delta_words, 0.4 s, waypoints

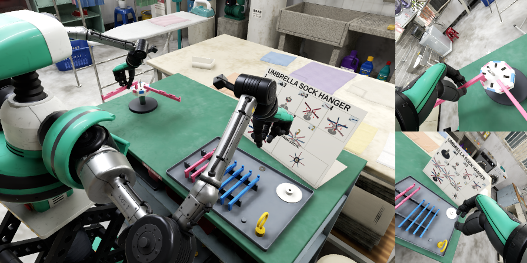R 170 446 549, 0 100 0, 69 0 73, 17, tips 15 31 125, 24 63 126, 6 63 126, -10 40 66, -21 39 60. L -319 576 1098, -9 99 -5, 85 6 -52, 3, tips 15 -38 124, 24 -56 126, 6 -56 126, -10 -42 56, -22 -42 51. Base. Camera 1578, 0 61 80, 100 0 0

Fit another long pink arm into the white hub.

R right 0 open 1t500500500r500500500l500500500 L right 1 down 6 tipaway 1 tipleft 1 close 3t501486495i498507497m499507496r500500501l500500500 B500500500
